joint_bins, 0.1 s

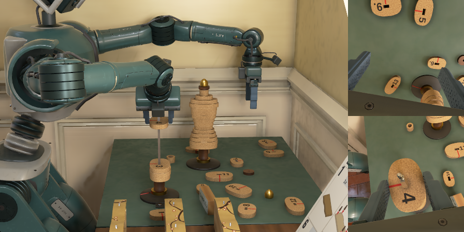R joints 126 73 -125 133 -55 50 135, 329 -146 227, 2 67 -74, 100 -3 0, 51. L joints 100 16 -112 38 -69 86 18, 639 211 181, 0 0 -100, -3 -100 0, 102. Torso joints 345. Base. Camera 317 -1600 644, 4 96 -27, 100 -4 0

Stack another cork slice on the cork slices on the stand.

110 129 132 128 116 121 126 112 128 128 128 128 128 128 128 237 129 128 128 128
